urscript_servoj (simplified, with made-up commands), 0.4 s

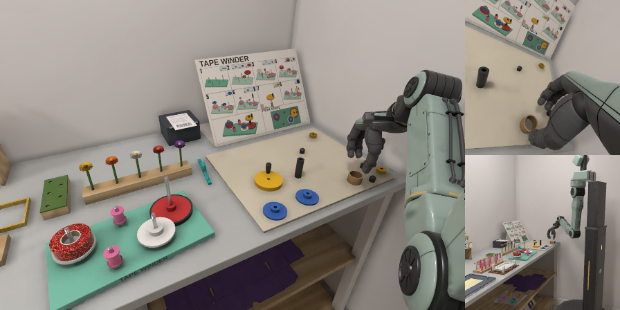R joints 32 -1 117 12 -82 -18, 505 -195 83, 0 1 -100, 98 -21 0, 53, tips 19 20 149, 31 92 150, 8 93 150, -14 48 80. Torso joints 737. Base. Camera -12 271 483, 82 -18 -54, -21 -98 0
servoj([0.5614, -0.0114, 2.0459, 0.2160, -1.4251, -0.3158])
rq_move(137)
set_thumb([0.019, 0.020, 0.149])
set_index([0.031, 0.092, 0.150])
set_middle([0.008, 0.093, 0.150])
set_ring([-0.014, 0.048, 0.080])
set_torso([0.737])
set_base([0.000, 0.000, 0.0000])

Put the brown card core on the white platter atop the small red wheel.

servoj([0.5558, -0.0179, 2.0394, 0.2069, -1.4073, -0.3176])
set_base([0.000, 0.000, -0.0001])
